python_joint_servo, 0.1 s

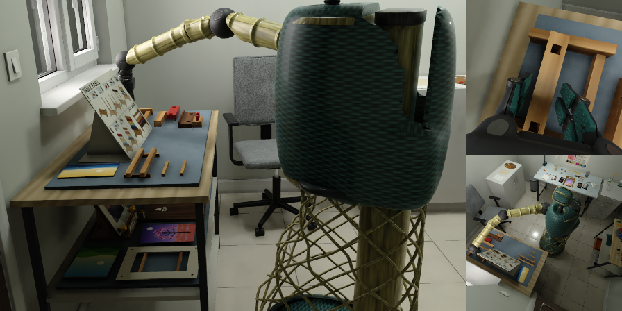R joints 105 22 34 46 -59 -53 -98, 1078 -408 865, 31 -19 -93, -88 -42 -20, 54. Torso joints 593. Base. Camera -242 1325 1347, 39 -86 -33, -92 -40 -2
arm.servo_j([1.826, 0.382, 0.599, 0.802, -1.034, -0.918, -1.707])
arm.gripper.move(0.054)
torso.move(0.593)
base.move(0.000, 0.000, 0.000)

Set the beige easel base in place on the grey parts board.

arm.servo_j([1.798, 0.373, 0.604, 0.765, -1.025, -0.912, -1.723])
